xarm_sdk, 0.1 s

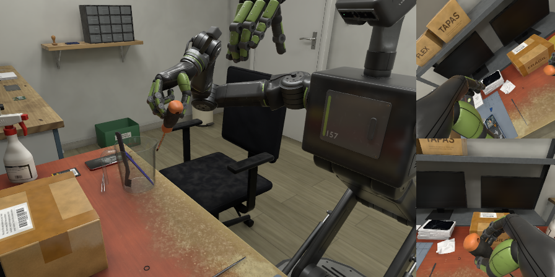R 487 -234 292, 32 52 -79, 93 -32 17, 25, tips 16 26 124, 23 66 125, 5 67 125, -10 42 56, -22 41 51. L 426 -29 446, 0 0 -100, -100 0 0, 96, tips 15 12 123, 21 -106 124, 4 -106 125, -13 -107 122, -28 -104 102. Camera 820 345 510, -56 -73 -39, -80 61 0
right.set_servo_cartesian([486.7, -233.9, 292.3, 168.1, -36.3, 78.0])
right.set_gripper_position(226)
right.move_thumb(15.8, 25.8, 124.0)
right.move_index(23.0, 65.9, 125.2)
right.move_middle(4.9, 66.8, 124.7)
right.move_ring(-9.7, 42.2, 56.0)
right.move_little(-21.7, 41.2, 51.3)
left.set_servo_cartesian([425.8, -29.3, 445.9, 179.9, 0.0, -90.0])
left.set_gripper_position(850)
left.move_thumb(15.0, 12.0, 123.1)
left.move_index(21.1, -105.6, 124.2)
left.move_middle(4.0, -106.2, 125.3)
left.move_ring(-12.5, -106.9, 121.5)
left.move_little(-28.1, -104.4, 102.2)

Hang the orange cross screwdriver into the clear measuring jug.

right.set_servo_cartesian([494.6, -275.9, 312.4, 167.0, -44.7, 75.2])
right.set_gripper_position(94)
right.move_thumb(19.1, 65.9, 106.0)
right.move_index(21.1, 43.9, 117.2)
right.move_middle(5.0, 47.7, 116.4)
right.move_ring(-9.7, 42.4, 55.7)
right.move_little(-21.3, 41.2, 51.4)
left.set_servo_cartesian([425.8, -29.0, 446.0, 179.9, 0.0, -90.0])
